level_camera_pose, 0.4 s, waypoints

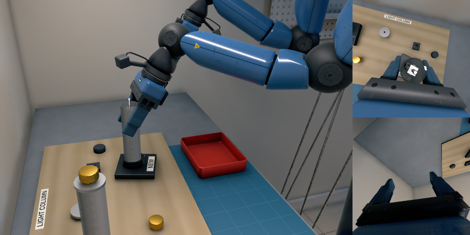R -9 280 1053, -47 88 -1, 1 0 -100, 94. L -115 346 693, -51 85 -15, -30 0 95, 55. Base. Camera 484, 0 43 90, 100 0 0
R498570513453588499501500400094 L471587423449585485470500595055 B500500500

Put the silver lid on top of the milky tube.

R497570513 L471587423450585485470499595066
